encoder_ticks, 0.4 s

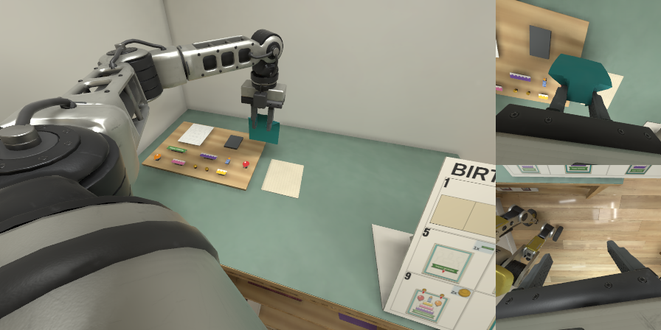R joints 131 71 -124 132 -78 86 11, 319 -271 1037, 0 0 -100, 71 -71 0, 100. L joints 80 66 -78 81 -95 93 46, 472 434 983, 0 0 -100, 52 -85 0, 33. Torso joints 446. Base. Head 49 44. Camera 94 62 1323, 47 55 -69, 75 -66 0
3533,2859,638,3546,1163,3021,2174,100,2960,2798,1164,2969,973,3101,2573,33,446,0,0,2048,2605,2545

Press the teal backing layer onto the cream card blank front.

3532,2859,637,3546,1162,3020,2175,100,2974,2709,1133,3025,972,3091,2719,25,446,0,0,2048,2604,2545
